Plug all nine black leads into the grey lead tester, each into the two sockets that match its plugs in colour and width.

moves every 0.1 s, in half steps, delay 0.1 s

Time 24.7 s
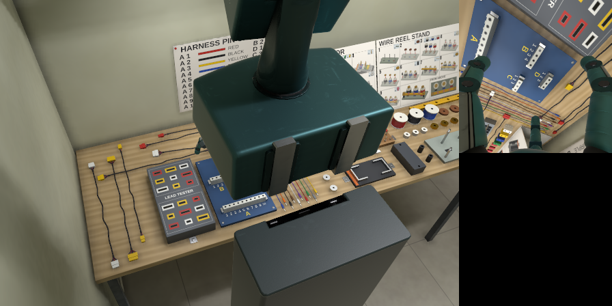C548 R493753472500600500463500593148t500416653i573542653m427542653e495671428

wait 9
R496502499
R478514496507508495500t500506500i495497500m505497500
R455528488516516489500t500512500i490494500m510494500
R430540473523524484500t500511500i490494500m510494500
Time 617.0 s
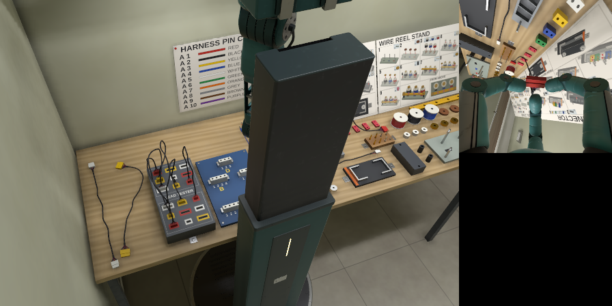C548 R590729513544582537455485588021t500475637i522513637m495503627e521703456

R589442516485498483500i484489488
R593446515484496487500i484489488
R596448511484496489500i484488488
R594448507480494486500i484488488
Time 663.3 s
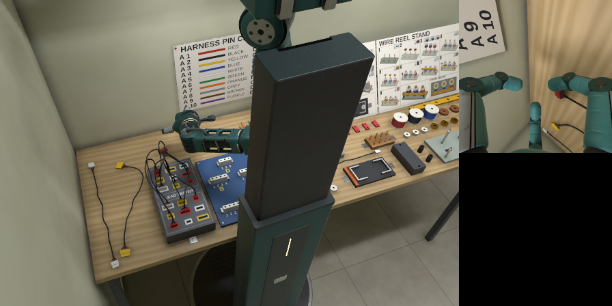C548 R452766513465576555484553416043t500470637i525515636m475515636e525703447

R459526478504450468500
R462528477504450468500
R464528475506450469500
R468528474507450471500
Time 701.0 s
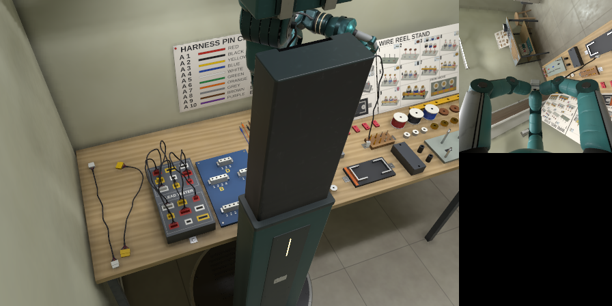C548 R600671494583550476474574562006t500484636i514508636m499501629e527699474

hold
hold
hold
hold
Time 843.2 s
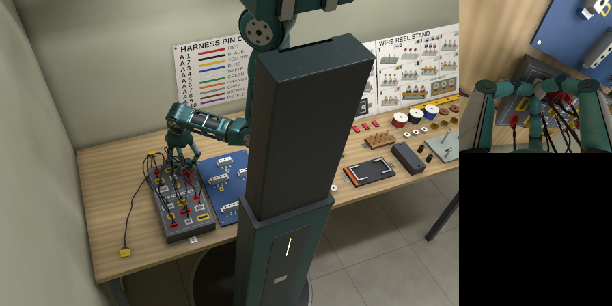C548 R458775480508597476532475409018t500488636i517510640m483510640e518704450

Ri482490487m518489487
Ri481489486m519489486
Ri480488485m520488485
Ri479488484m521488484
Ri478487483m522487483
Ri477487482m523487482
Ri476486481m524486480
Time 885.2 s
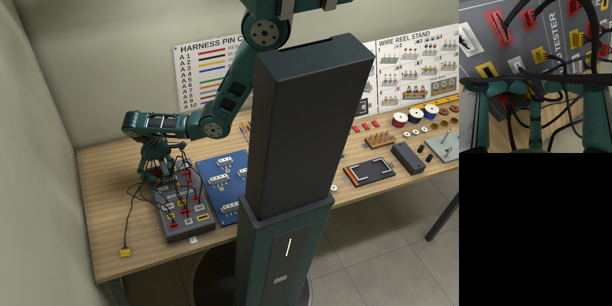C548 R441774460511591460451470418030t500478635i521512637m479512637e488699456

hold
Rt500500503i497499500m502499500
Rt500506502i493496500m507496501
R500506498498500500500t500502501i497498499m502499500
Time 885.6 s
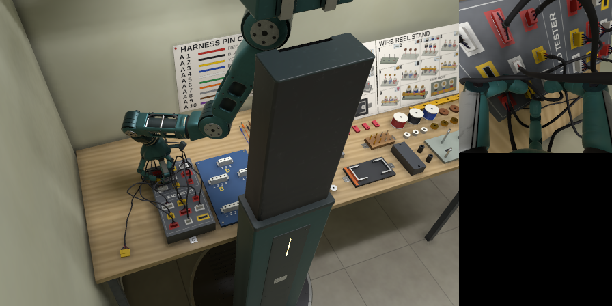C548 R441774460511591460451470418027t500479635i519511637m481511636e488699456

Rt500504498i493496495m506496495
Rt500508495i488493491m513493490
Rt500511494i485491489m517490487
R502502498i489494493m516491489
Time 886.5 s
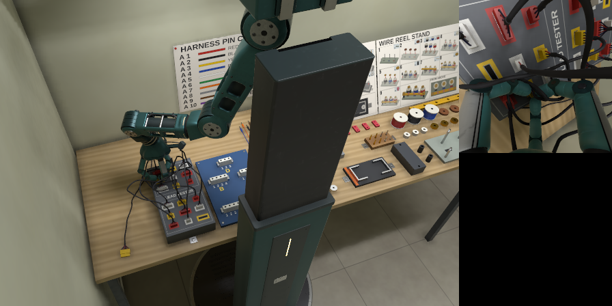C548 R440774461511591460451470418012t500484634i507504632m484509636e488698456

R505502495t500506497i497498497m512493491
R505500495t500497501i508504502m501499497
Rt500490503i515509504m493504500
Rt500489503i516509504m491505500
Rt500489503
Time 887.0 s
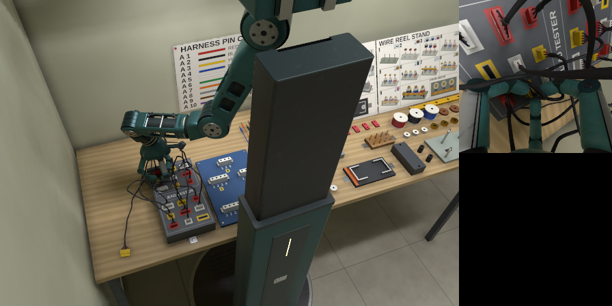C548 R441774460511591460451469418024t500479635i517510635m482510635e488699456

Rt500492502i504502501m494503501
hold
Ri495497498m505497498
Rt500507496i485491493m515491493
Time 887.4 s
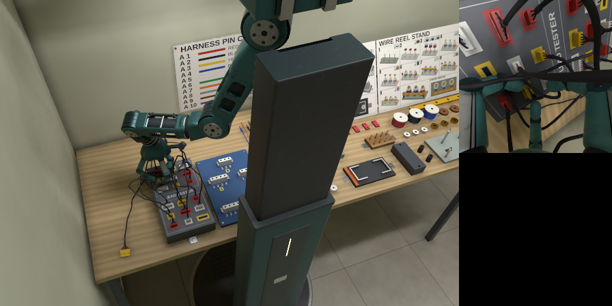C548 R441774460511591459451469418038t500472636i523513636m477514636e488699456

Rt500502500i501501501m499501501
Ri506504503
Rt500497503
Rt500497502m494503502
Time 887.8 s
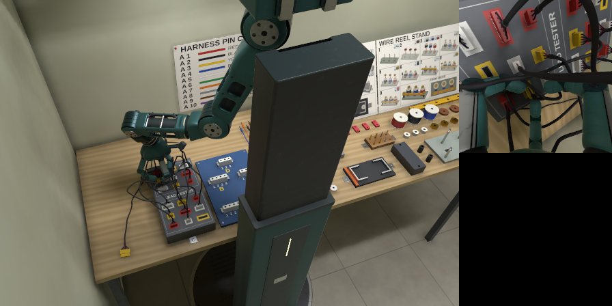C548 R441774460511591459451469418032t500475635i521512636m480512635e488699456

Rt500497502m496502502
hold
Ri501501500
Rt500498501m498501500
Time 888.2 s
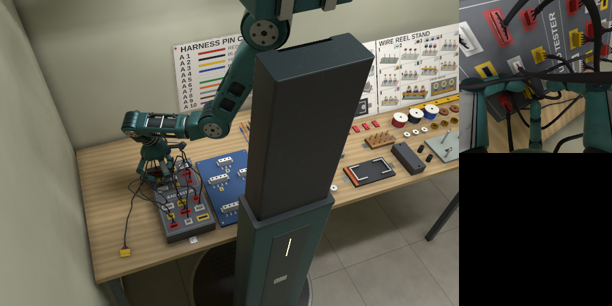C548 R441774460511591459451469418037t500474637i523513637m476514637e488699456

hold
hold
R498500500t500496501i502501500m497502500
hold
Rt500496501
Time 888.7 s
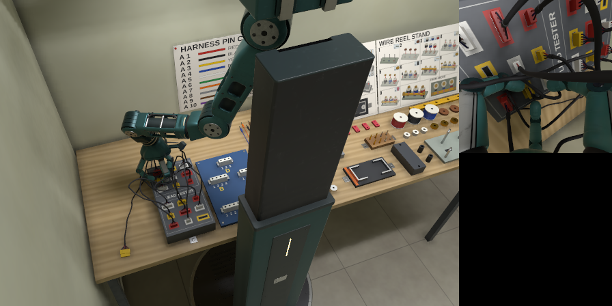C548 R441774460511591459451469418039t500473637i524514636m476514637e488699456

Ri502501501
R498502500t500497501
hold
hold
R500500500
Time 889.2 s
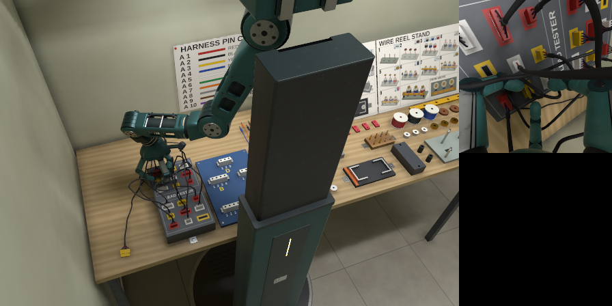C548 R441774460511591459451469418041t500472636i525514637m475514636e488698456

hold
hold
R502502500
R502504500
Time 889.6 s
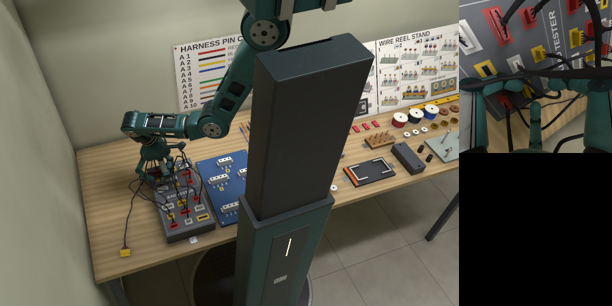C548 R441774460511591459451469418041t500472636i525515637m475514636e488699456

R502504500i501500500
R504504503i499500500m499501501
hold
hold
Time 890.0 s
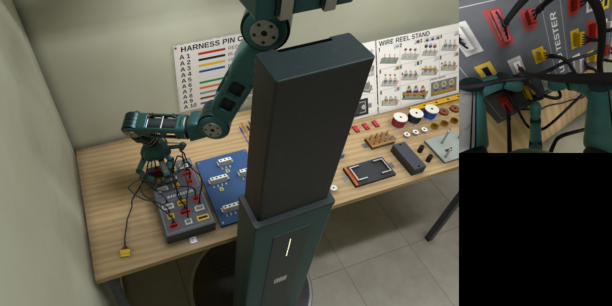C548 R441774460511591459451469418041t500472636i525515637m475515637e488699456

hold
Rt500504501i496497500m504498500
Rt500510501i491495500m509495500
Rt500511501i490494500m510494500
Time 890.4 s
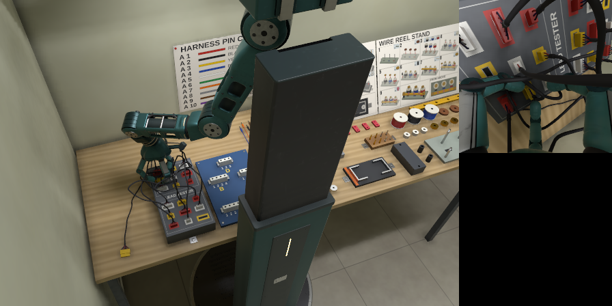C548 R441774460511591460451470418035t500475636i523513637m477513637e488699456

Rt500504497i492495495m508495495
Rt500511491i484491487m517490486
Rt500518486i479488481m525486477
Rt500518488i485491488m524486479
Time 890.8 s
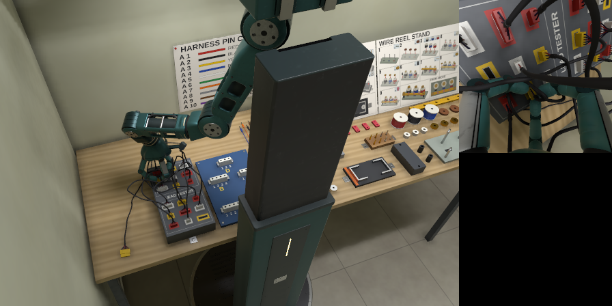C548 R441775460511591460451470418017t500480635i508505630m482510637e488699456

Rt500518488i488493492m525486479
Rt500518488i490494493m524486480
Rt500517490i492495495m523487482
Rt500516491i493496496m521488484
Rt500514492i495497497m519489486
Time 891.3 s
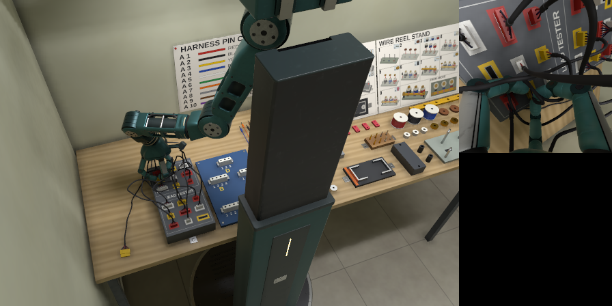C548 R441774461511591460451470418014t500480636i505503630m482510637e488699456

Rt500512494i497498499m517490489
Rt500510495i499499500m515492491
Rt500509496i500500501m513493492
Rt500508496i501501501m511494493
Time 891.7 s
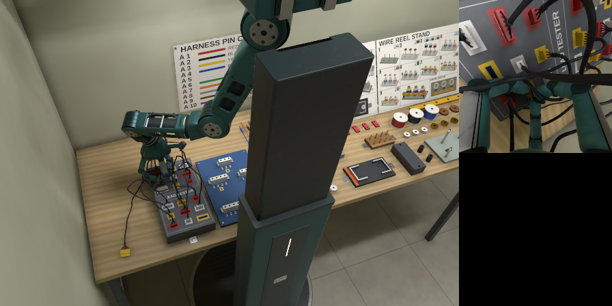C548 R441774461511591460451470418015t500481637i506503632m482510638e488699456

Rt500507497i502501501m510494494
Rt500506497i502501501m509495495
Ri502501501m508495495
Rt500506498
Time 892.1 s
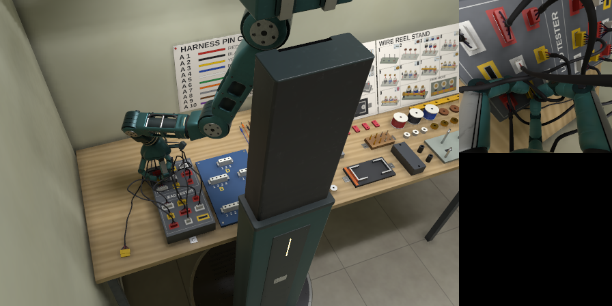C548 R441774461511591460451470418017t500481637i508505633m482510638e488699456

R503502496500500500500t500506497m509495495
R500502498506500499500t500507497i499500499m510494494
R498502498514502501500
R498502498518502501500
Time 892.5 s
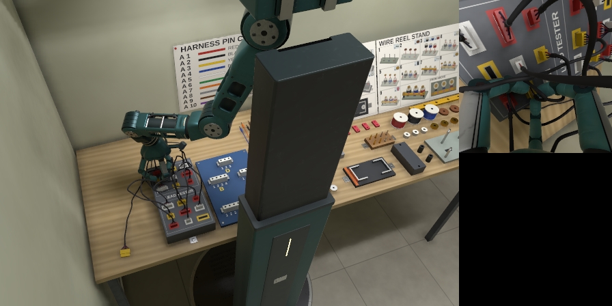C548 R441774461511592462451471417017t500481637i509505634m482510639e488699456

R499502496520502502500m509495494
R499502494520502502500
R499502494518502501500
R499502494514500501500t500506497i501500501m508495495
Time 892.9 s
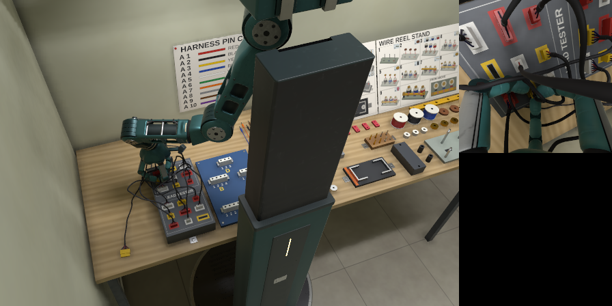C548 R441774461509596475451483415016t500481637i509505633m483510638e490699453

R499502496510500500500
R499502496506500501500
hold
Rm507496496
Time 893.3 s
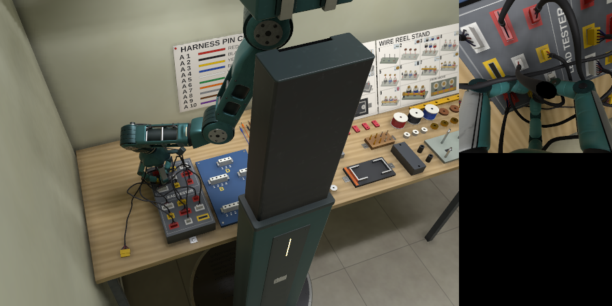C548 R440775461509598483451490413016t500481637i509505633m483510638e490700452

Rt500505498i501501501
Rt500508496i498499499m510494493
Rt500514492i491495493m518490487
Rt500520486i484491485m525486478
Rt500521485i485491486m526485476
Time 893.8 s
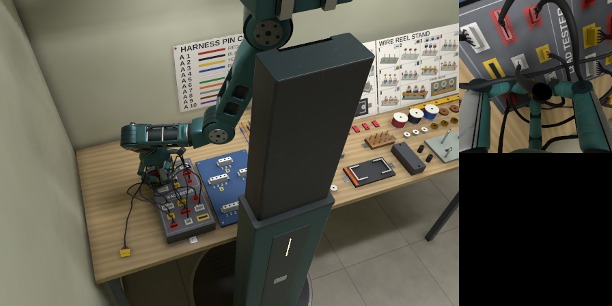C548 R440775461509598483451490413014t500481637i506504632m483510638e490700451

hold
R501500494i488493489m526485477
Rt500520486i489494490m525486478
Ri490494491m524486479
Rt500519487i491495492m524486480
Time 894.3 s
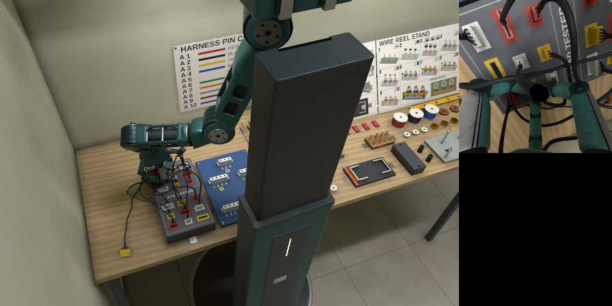C548 R440775461509598484451490413012t500481638i504502631m484509639e490700451

Rt500518488i491495493m523487481
Ri492495493m522487482
Rt500517489i493496494m521488483
R501498492498502498500
R501496492t500516490m520488484
R501494494498500498500i494496495
R501492494t500516490m519489485
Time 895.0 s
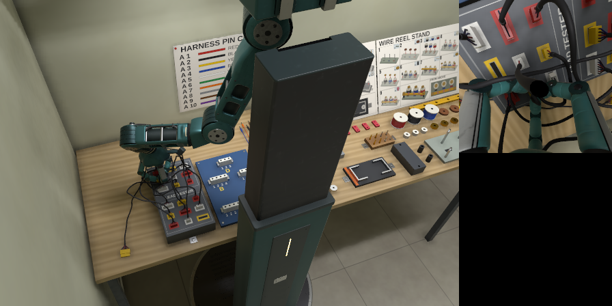C548 R440775461509598484450491414012t500481638i504502632m484509639e490699451

R501492494t500516490i495497495m518489486
R503492494t500515491i495497496m517490487
R503492494t500514491i496498496m516491488
Rt500514491i497498497m515492489
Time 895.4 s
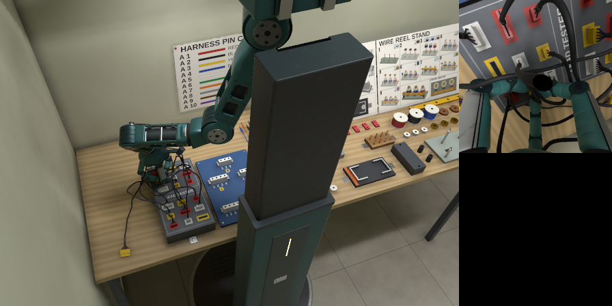C548 R440774461510598484451490413012t500481640i505503633m485509639e490700451

Rt500512492i498499498m513492491
Rt500512493i499499499m512493492
Rt500511493
Ri499500499m511494493
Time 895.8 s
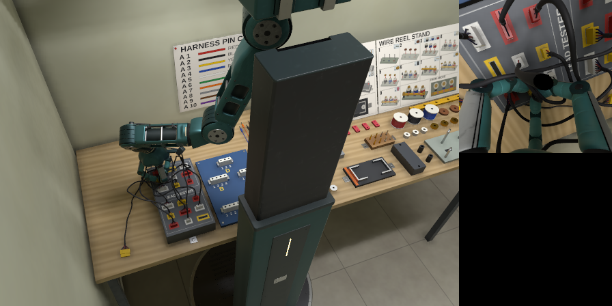C548 R440774461510598484451490413013t500481640i506503634m485509639e490700451

R501496496502502500500t500510494i500500499m510494493
R501496496506502499500m510494494
R501496494508500499500t500509494m509495494
R499498494510500500500
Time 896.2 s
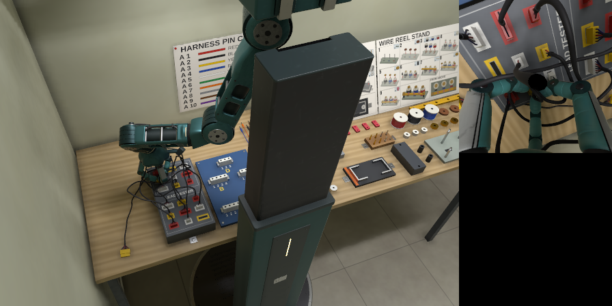C548 R440774461510598485450492414013t500481640i507504634m484509639e490699451

R499498494510500502500i501500500
hold
hold
hold
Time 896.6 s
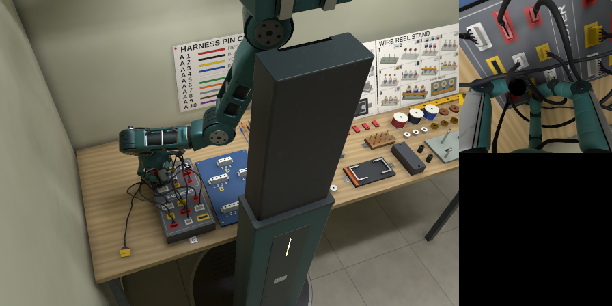C548 R440774460509599491451497413013t500481640i507504634m485509640e490700450

R499496496494502497500i499500500
R499496496491502494500t500509494
R498494498487502494500
R500492498487502496500
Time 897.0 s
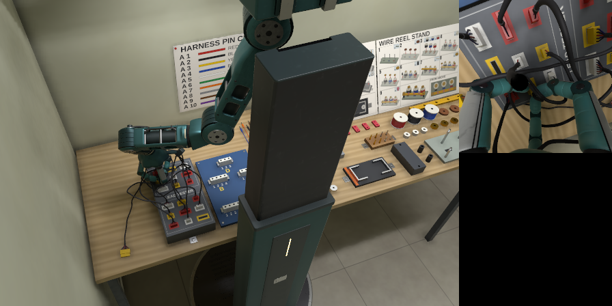C548 R440774460511599488451494413013t500481640i507504635m485509639e489699451

R501492496
hold
Ri499499498
hold
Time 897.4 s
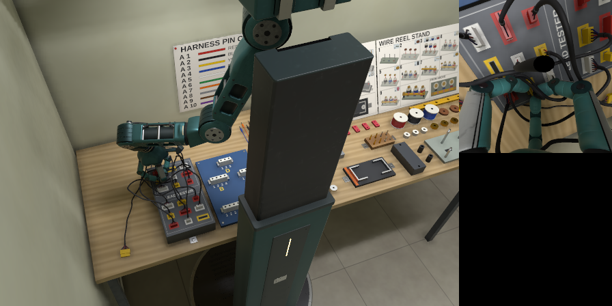C548 R440773460512598482450490414014t500481640i508505636m485509639e488699452

Rt500505497i500500499m505497497
Rt500504498
Rm502499500
Ri499500500
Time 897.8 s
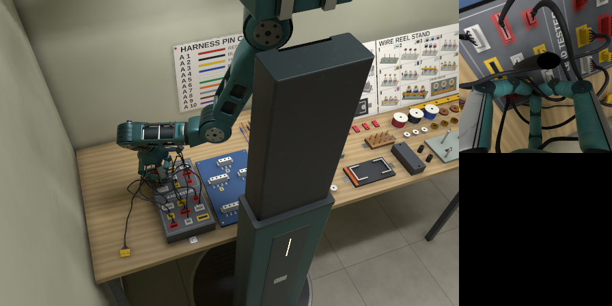C548 R440772460513598482450491414007t500486637i508505635m491505635e488699452

R500500498498500500500t500503498i500500501m501499500
R500500498494500501500t500499498i504502500m497502500
R502500500489500502500t500492500i511506501m490506501
R502500500483500503500t500487500i515509501m486508501
R502498502479498502500t500487500i513508501m488507501
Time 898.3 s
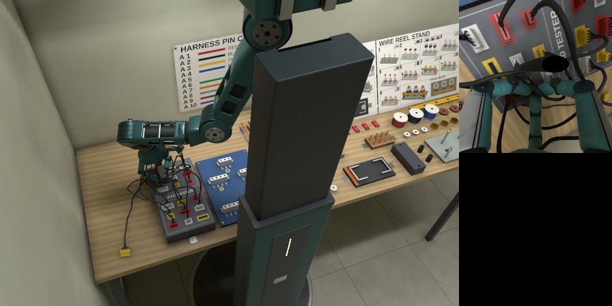C548 R440772460512597478450487414013t500483636i512507635m488507636e489699452

R501500504475498502500t500490500m491505501
R499500504475498502500t500493500i505503500m493504500
R500500502484500499500t500494503i497498499m503498499
R500502500t500500502i490494496m510495496
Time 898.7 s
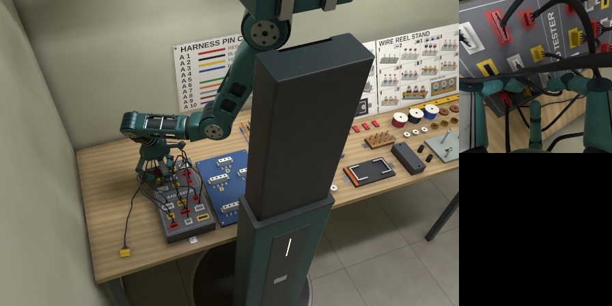C548 R441772460511592462451471417039t500472635i524514636m477514636e489699455

R500504500500500500500t500506499i484491492m515491493
Rt500510495i483490491m516491492
Ri491495497m508495497
Rt500503499i498499502m502499502
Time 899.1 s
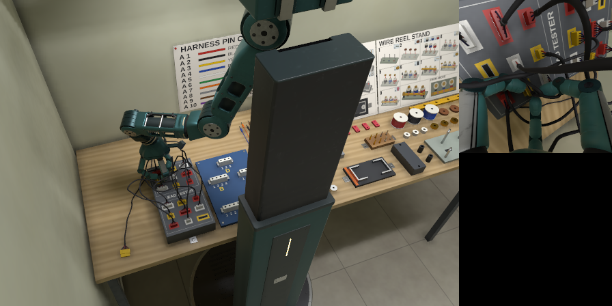C548 R441773460511591460451470418015t500477634i511506630m491505630e488699456

Rt500500502i500500504m499501505
hold
Rt500501502i500500502
Rm500500501
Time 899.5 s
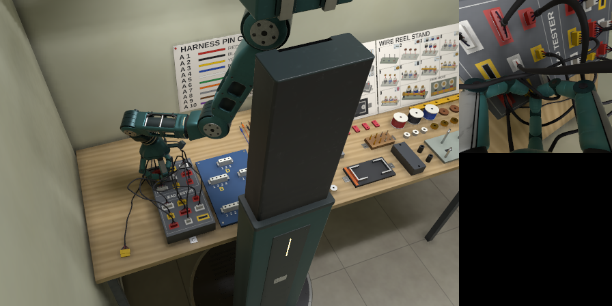C548 R441773460511591460451470418010t500479634i509505633m492505633e488699456

Ri500500502m500500502
hold
Rt500499500i501501501m498501501
Rt500495501i508504501m492505501
Rt500491501i515508501m485509501
Rt500491501i515509501m484509501
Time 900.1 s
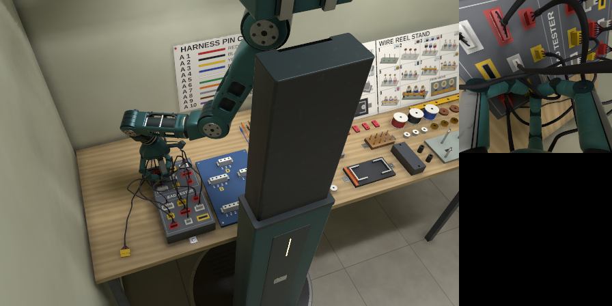C548 R441773460511591460451470418014t500479636i511506636m489506636e488699456

Rt500492501m487507501
Rt500493501i507504500m490506500
Ri505503500
Rt500495501m494504500
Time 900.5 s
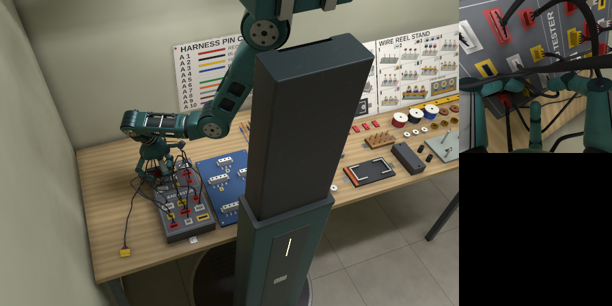C548 R441773460511591460451470418041t500471635i525514636m475514636e488699456

Rt500495502m495503501
hold
hold
Rt500501500i495497498m504498499
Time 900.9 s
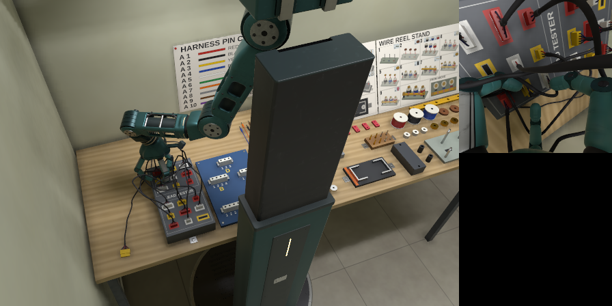C548 R441773460511591460451470418046t500469636i528516636m473516636e488699456

Rt500506498i489494495m510494496
Rt500508497i488493494m511494495
Rt500505499i493496498m506496498
Rt500505499i494496499m506497499
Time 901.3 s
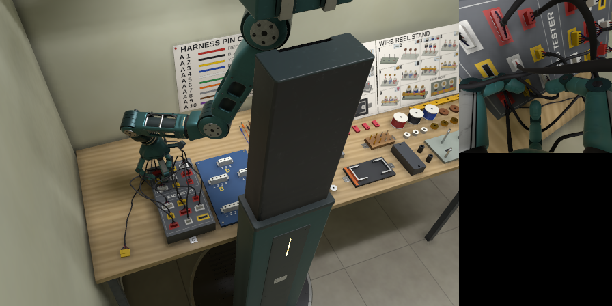C548 R441773460511591460451470418029t500475634i519511632m481511632e488699456

R499500504502504500500t500510496i488493494m512493494
R501500508506508499500t500515492i483490488m517490488
R501500506511506496500t500514494i485491490m515491490
R500500502511502494500t500512496i488493494m511494495
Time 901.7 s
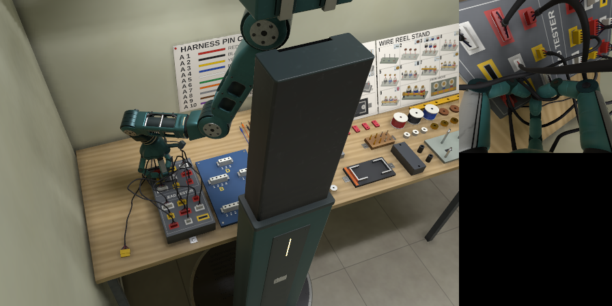C548 R440773461510592461449472419006t500485630i508505628m492505627e488699456

R500500498507500495500t500512495i488493493m512493494
R500502498502500498500i488493493m512493494
Rt500510495i490494494m510494495
Rt500507497i493496497m507496498
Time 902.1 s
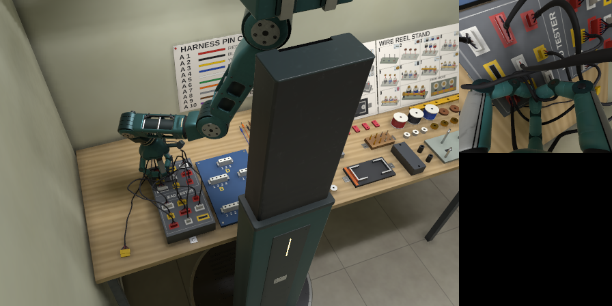C548 R441772462513594467447478418003t500487633i507504630m493504630e487698455

Rt500505499i496498499m504498500
Rt500503500i498499501m502499502
Rt500502500i500500501m500500502
Rt500501501i500500502m499501503
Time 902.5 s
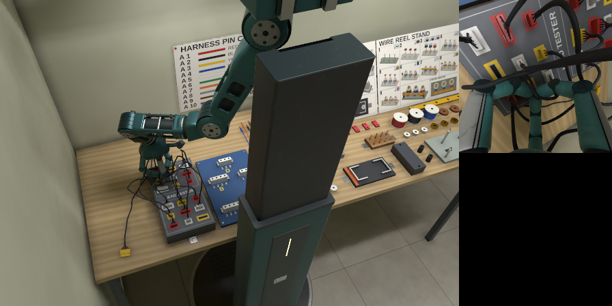C548 R441772462513594467447478418003t500488634i508505633m493504632e487698455

R498500500500500500500i500500501
hold
R500500500t500502500i498499499m500500501
hold
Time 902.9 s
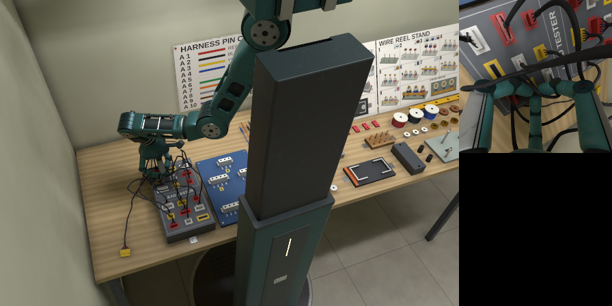C548 R440772462513594467447478418005t500488635i510506635m492505634e487698455

hold
R500502498t500499500i500500499m498501501
R501504496498500500500t500493501i507504501m492505502
R501506496t500487502i512507501m487508502
Rt500488500i512507501m487507501
